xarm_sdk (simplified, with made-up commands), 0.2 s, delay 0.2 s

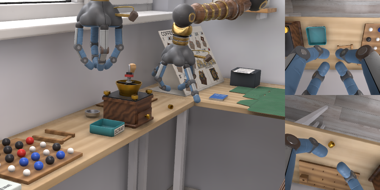R 458 -150 76, 10 -9 -99, 65 76 -1, 34, tips 0 -27 163, 145 0 158, 0 27 162, -146 0 157. L 573 281 229, 0 1 -100, -62 79 1, 25, tips 0 22 179, 22 0 179, 0 -22 179, -22 0 179. Camera 7 1529 461, 32 -92 -23, -94 -33 4
right.set_servo_cartesian([458.3, -150.2, 76.3, -179.7, 7.7, 139.7])
right.set_gripper_position(147)
right.move_thumb(0.0, -26.7, 162.7)
right.move_index(145.5, 0.1, 158.1)
right.move_middle(-0.2, 26.8, 162.4)
right.move_ring(-146.0, -0.1, 157.4)
left.set_servo_cartesian([573.1, 280.6, 229.0, 179.7, 0.2, -141.9])
left.set_gripper_position(109)
left.move_thumb(0.0, 22.3, 178.6)
left.move_index(22.3, -0.1, 178.6)
left.move_middle(0.1, -22.4, 178.6)
left.move_ring(-22.2, 0.3, 178.8)

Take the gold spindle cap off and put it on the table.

right.set_servo_cartesian([471.6, -161.0, 39.1, -180.1, 8.1, 139.7])
right.set_gripper_position(149)
right.move_thumb(0.0, -26.7, 162.8)
right.move_index(146.9, 0.1, 157.6)
right.move_middle(-0.2, 26.8, 162.1)
right.move_ring(-145.9, 0.7, 157.4)
left.set_servo_cartesian([572.9, 280.7, 229.0, 179.7, 0.2, -141.9])
left.move_thumb(0.0, 22.2, 178.6)
left.move_index(22.1, -0.1, 178.6)
left.move_middle(-0.1, -22.7, 178.6)
left.move_ring(-22.8, 0.2, 178.8)
